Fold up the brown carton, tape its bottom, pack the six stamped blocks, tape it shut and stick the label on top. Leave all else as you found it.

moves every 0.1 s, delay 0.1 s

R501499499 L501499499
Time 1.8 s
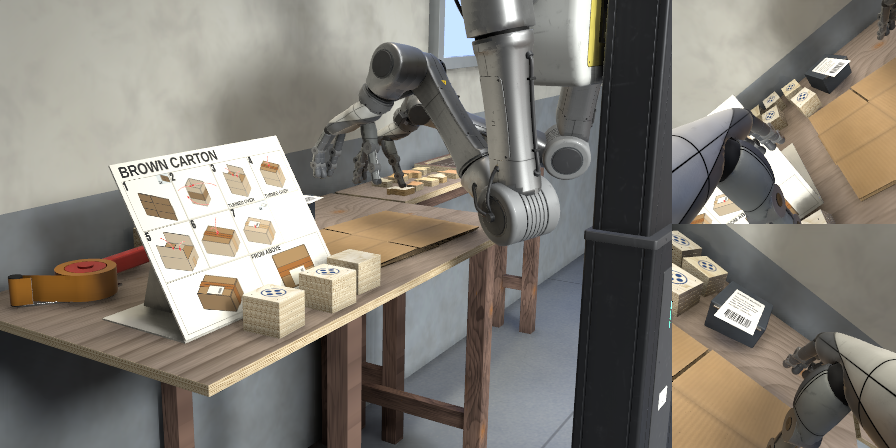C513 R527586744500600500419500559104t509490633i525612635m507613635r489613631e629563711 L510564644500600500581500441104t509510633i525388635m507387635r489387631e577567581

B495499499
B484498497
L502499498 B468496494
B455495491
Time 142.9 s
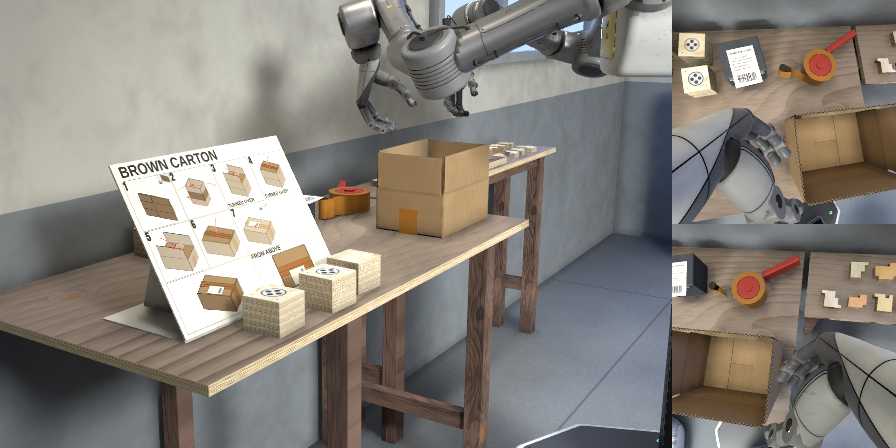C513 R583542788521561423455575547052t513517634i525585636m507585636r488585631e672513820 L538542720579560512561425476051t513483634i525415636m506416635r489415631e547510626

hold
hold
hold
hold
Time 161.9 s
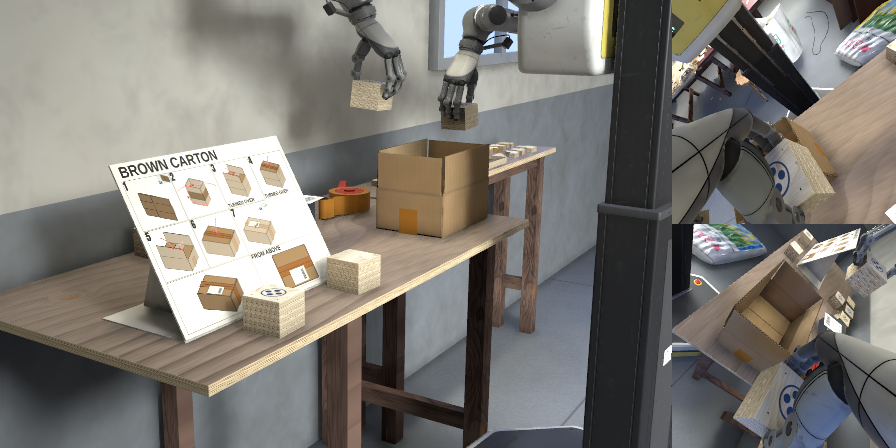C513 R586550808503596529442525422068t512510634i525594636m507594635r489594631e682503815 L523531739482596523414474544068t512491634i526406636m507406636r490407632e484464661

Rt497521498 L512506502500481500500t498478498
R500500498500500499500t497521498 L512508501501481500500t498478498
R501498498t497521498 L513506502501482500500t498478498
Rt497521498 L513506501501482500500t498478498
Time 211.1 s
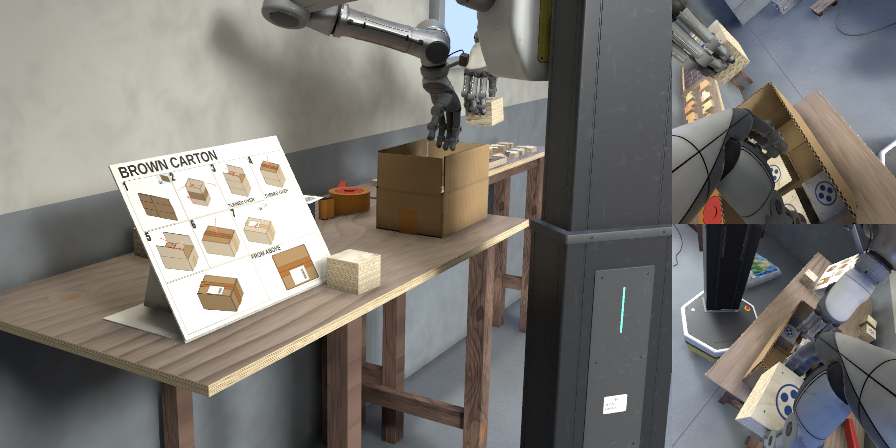C513 R596543785514597522448526418069t512510634i525594636m507595636r489594631e674502757 L563559737484595474450469419078t511496633i525402635m507402636r489402631e479482699

R472499461t498519498 L461486491504501497500
R473506461t498519498 L451491488502500498500
R474511462t498519498 L447492486502499498500
R477514465t498519498 L447492486502499499500
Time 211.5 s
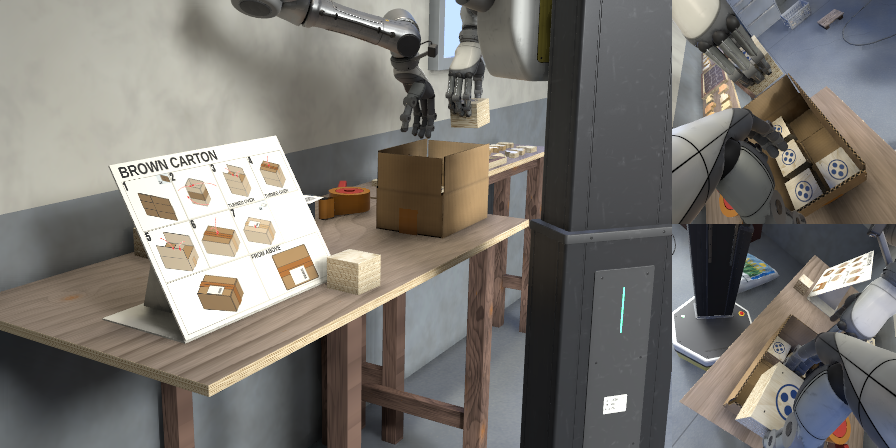C513 R584544769515597522448526418069t512510634i525594636m507595636r489594631e669506757 L545554734488597480448477418078t511496633i525402635m507402636r489402631e465476683

R483512473t498519498 L448492486502500499500e478474451
R490507482t498519498 L448492486502500499500e483471452
R496502492500501501500t498519498 L449492487502500499500
Rt498519498 L449493487502499499500
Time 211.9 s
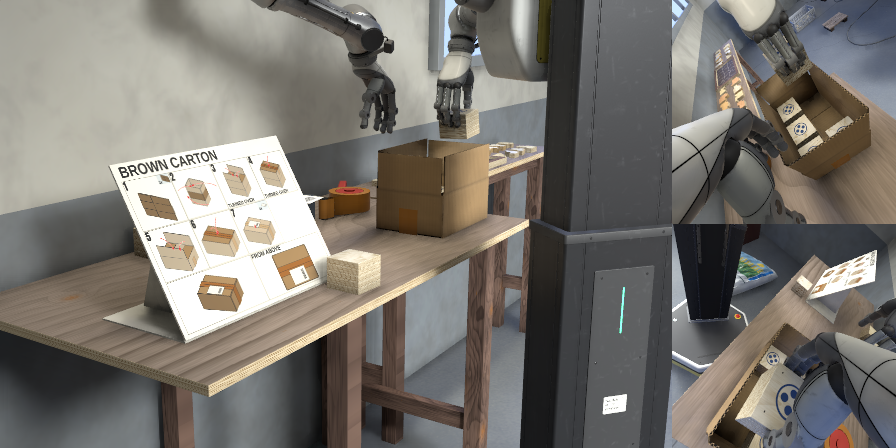C513 R577549759515597521448526419069t512510634i525594636m507595636r489594631e663511755 L522550728490598484448481417078t511496633i525402635m507402636r489402631e455466660

R502500499t498519498 L448494486502499499500
Rt498519498 L448496486502500499500
Rt498519498 L448501486502500499500
Rt498519498 L449506486502499499500
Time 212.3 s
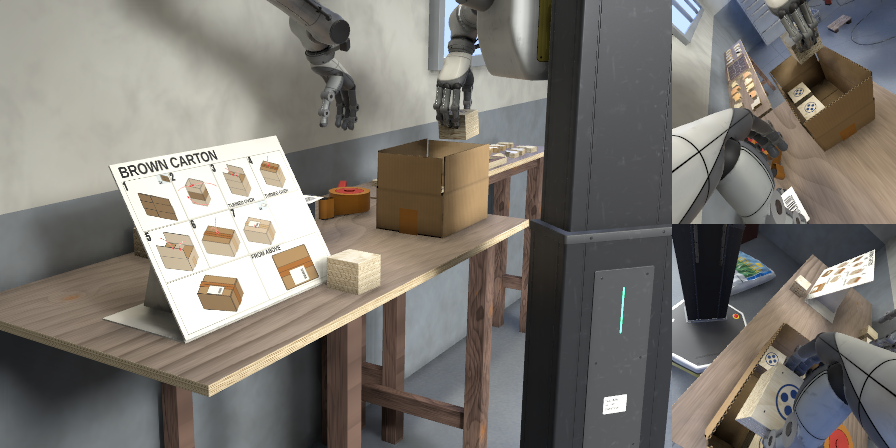C513 R577549759514597521447526419069t512510634i525594636m507595636r489594631e663511754 L500549722492599488447485416078t511496633i525402635m507402636r489402631e453456640

Rt498519498 L450511487502499499500
Rt498519498 L451515487502500499500
Rt498519498 L452519487501500499500
Rt498519498 L453522488502500499500
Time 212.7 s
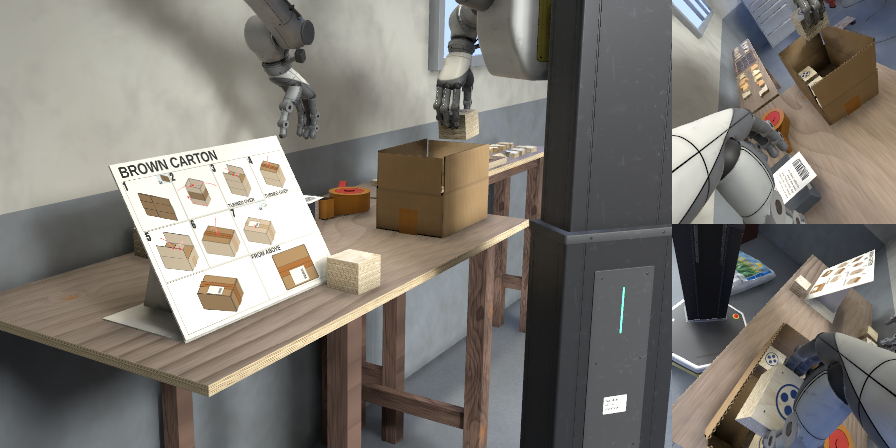C513 R577549759514597521447526419069t512510634i525594636m507595636r489594631e663511754 L478555717495599491448489415078t511496633i525402635m507402636r489402631e453452630

Rt498519498 L453523487
Rt498519498 L453522487502500500500
Rt498519498 L454523487502500499500
Rt498519498 L454523488502499499500
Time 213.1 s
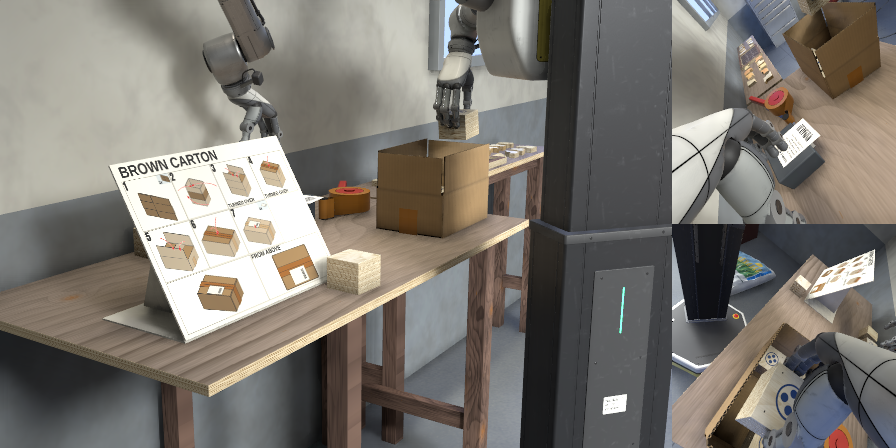C513 R577549759514597521447526419069t512510634i525594636m507595636r489594631e663511754 L458565711497600494448493415078t511496633i525402635m507402636r489402631e453454629

Rt498519498 L454523487502500499500e498522507
Rt498519498 L454522487502500499500e498525510
Rt498519498 L454522488502500499500
Rt498519498 L457521489502500500500
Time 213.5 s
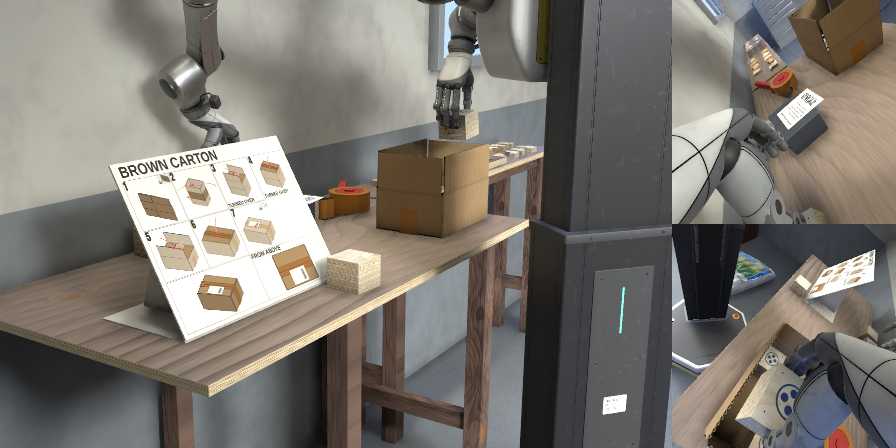C513 R577549759514597521447526419069t512510634i525594636m507595636r489594631e663512754 L437575706499600497448497414078t511496633i525402635m507402636r489402631e452463631

Rt498519498e497499500 L466517490502500500500e500533505
Rt498519498 L477511492e501527503
Rt498519498 L489505495e501516502
Rt498519498
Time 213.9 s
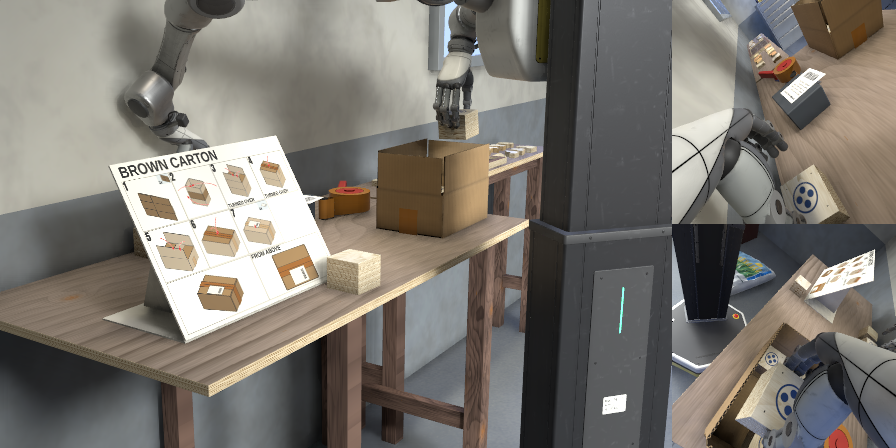C513 R577549759514597521447526419069t512510634i525594636m507595636r489594631e663512754 L424582703500600499448500415078t511496633i525402635m507402636r489402631e452476632

Rt498519498
Rt498519498
Rt498519498i499489500 L501499499
Rt498519498
R501505499t498519498 L501503499t499503500i500497500m500497499r500497500
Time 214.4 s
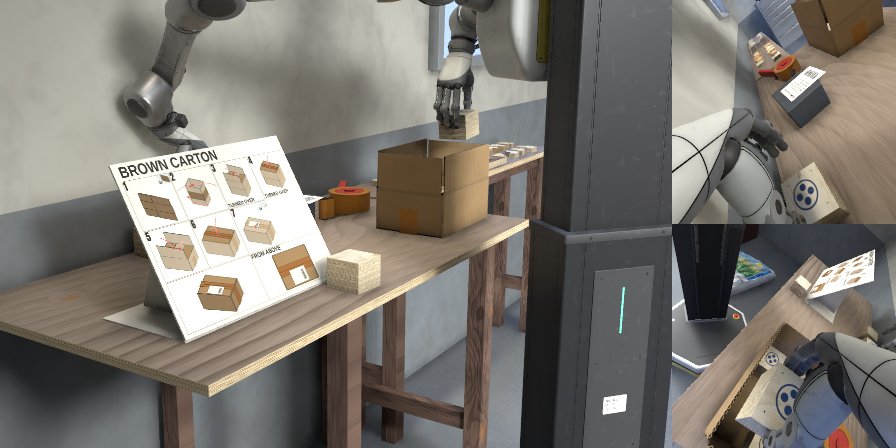C513 R577549759514597521447526419069t512510634i525594636m507595636r489594631e663512754 L424582703500600499448499414078t511496633i525402635m507402636r489402631e452477632

R502514499t498519498 L502508500t499504500i500496500m500496499r500495500
R504527500t498520498 L502515501m500496500e502520505
R506538502500501500500t498520498 L502521501
R507544502t498520498 L502526500
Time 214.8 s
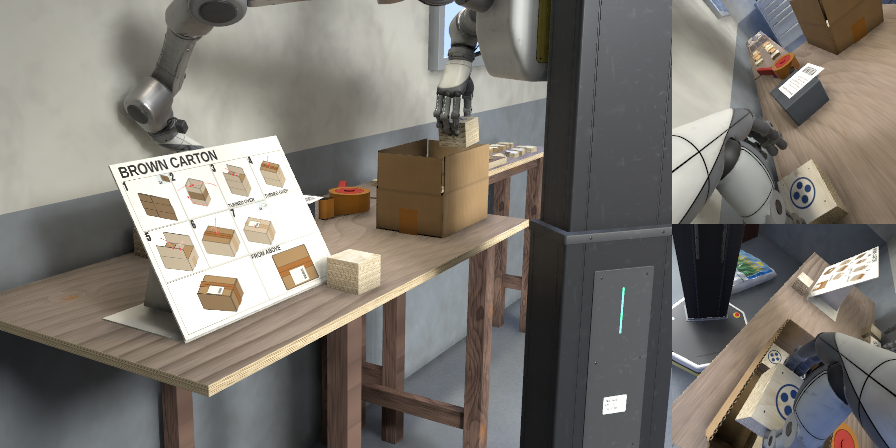C513 R577556759515597521447526419069t512510634i525594636m507595636r489594631e664515753 L424586703500600499448499415085t510499633i525399635m507398635r489398631e452480633

R507546502t498520498 L502526500
R507546502t498520498 L502522499
R507546502t498520498 L501515499e504521506
R505546501t498520498 L501508499e504515502
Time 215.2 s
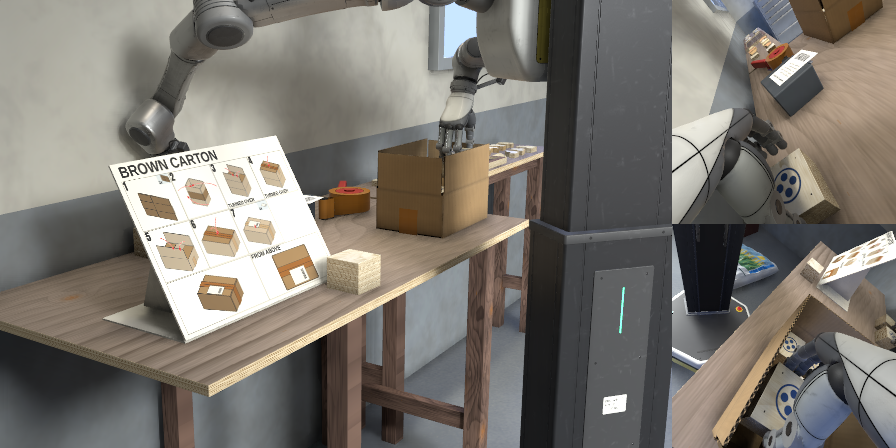C513 R580576760515597520447526419069t512510634i525594636m507595636r489594631e666523748 L424597703500600499448499414086t510500633i525398635m507397635r489397631e454490636

R503544500t498520498
R502536499t498520498 L501499499
R502527499t497520498
R501517499t497520498
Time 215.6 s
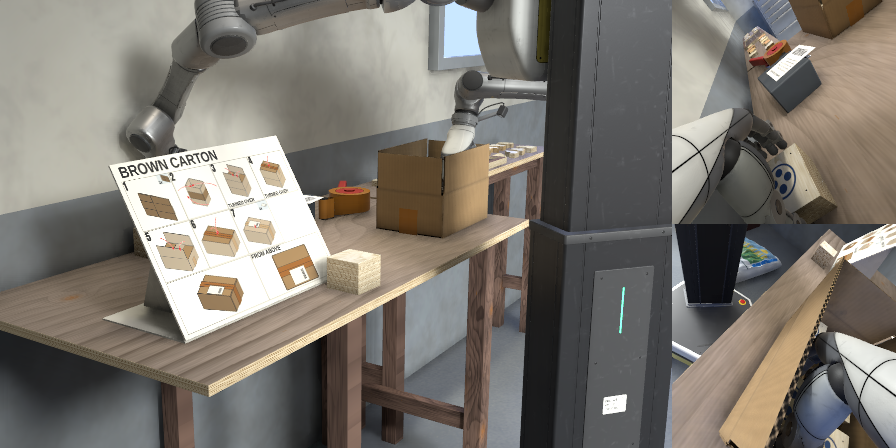C513 R581594761515597521447526419069t512510634i525594636m507595636r489594631e665530743 L424600703500600499448499415086t510500633i525398635m507397635r489397631e455494636

R501509499t497520498
R501503499t497520498
Rt497520498
Rt498521498m500494499
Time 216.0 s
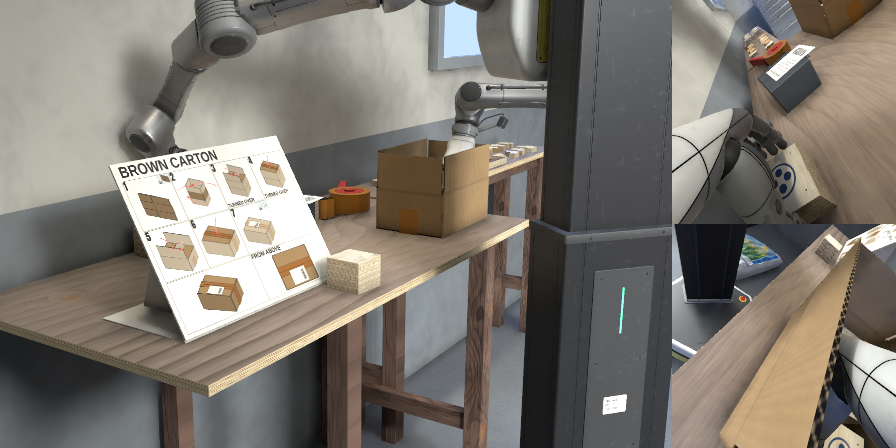C513 R581599761515597521447526419068t512509634i525594636m507594636r489593631e664531741 L424600703500600499448499414086t510500633i525398635m507397635r489397631e455493636

Rt498521498
Rt498521498
Rt498521498
Rt498521498
Rt498521498 L502498500
Rt498521498
Rt498521498
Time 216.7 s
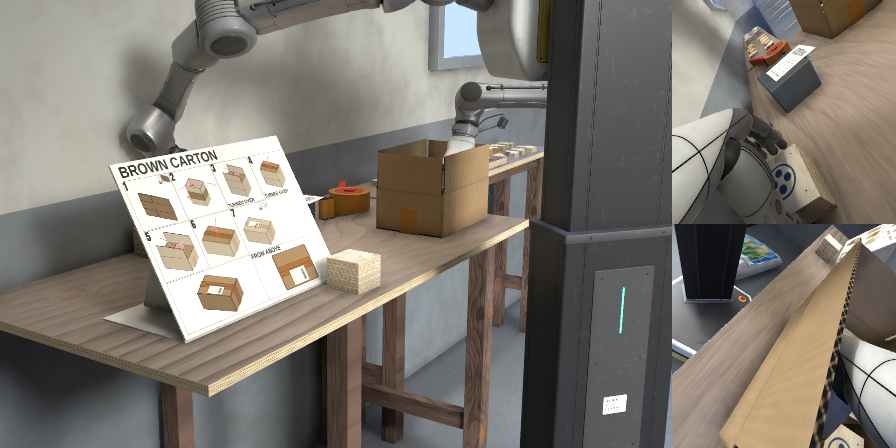C513 R581599761514597521447525419068t512509634i525594636m507594635r489593631e664532741 L424600703500600499448499414086t510500633i525398635m507397635r489397631e455494636

Rt498521498
Rt498521498
Rt498514499i500493500m500496500r500497500 Lt501496500i500503500m500502500r500502500
Rt500503500i500498500m500499500r500499500 Lt501493500i500507500m500506500r500506500
Rt500499500i500501500m500501500r500501500 Li500506500m500509500r500509500
Lt500498500i500506500m500505500r500505500
Ri500501500m500501500r500502500 Li500505500m500505500r500505500
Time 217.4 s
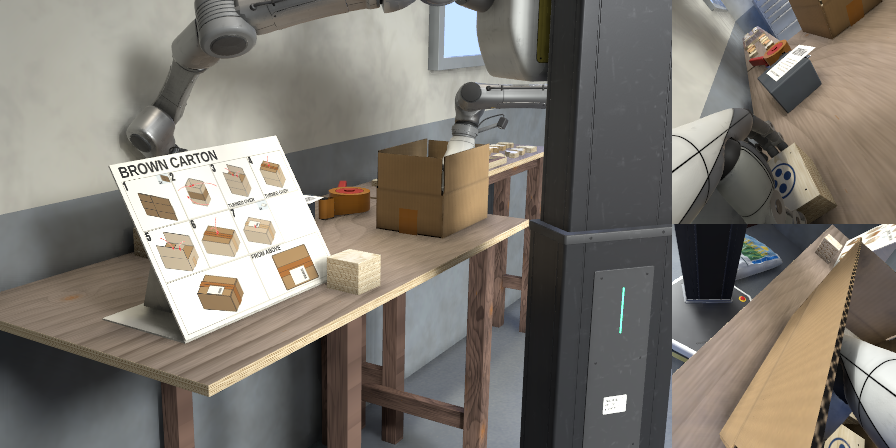C513 R581600761515597521447525419072t511506634i525594636m507595635r489594631e664532741 L424600703500600499448499414074t511494633i524405635m507405635r489404631e455493636

Rt500501500i500502500m500502500r500502500 Lt500494501i500502501m500501500r500505500
Rt500498500i500503500m500503500r500503500 Lt501484500i500506500m500503499r500505500
Lt502474498i500511499m500505499
Ri500501500m500501500 Lt502470496i499515499m500507499r500504500
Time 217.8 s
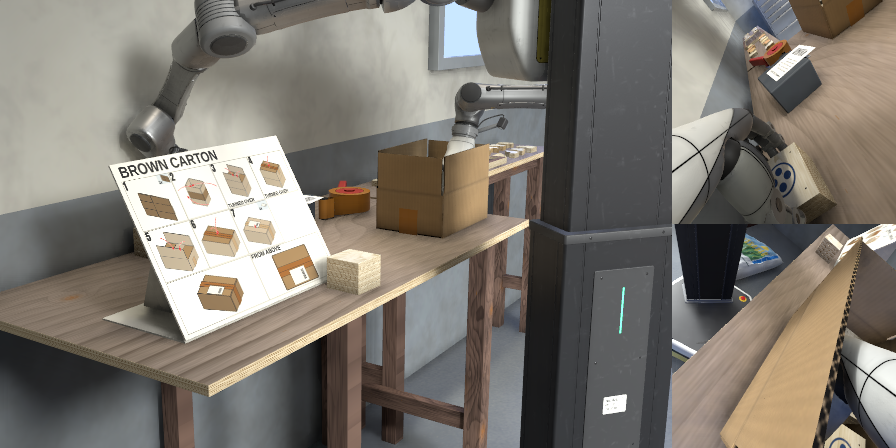C513 R581600761515597521447526419076t511505634i525597636m507597635r489597631e664532741 L424600703500600499448499414068t512492634i525408636m507407635r489408631e455493636

Ri500499500r500501500 Lt501474497i499514499
Rt500499500 Lt501476497m499507499
Lt501480498i500512499
R502499500502500499500i500501500 Lt501482499i500510500m500505500r500504500
R501497499507501496500 Lt500484499i500509500r500503500
R501495499512502492500 Lt500485499m500504500
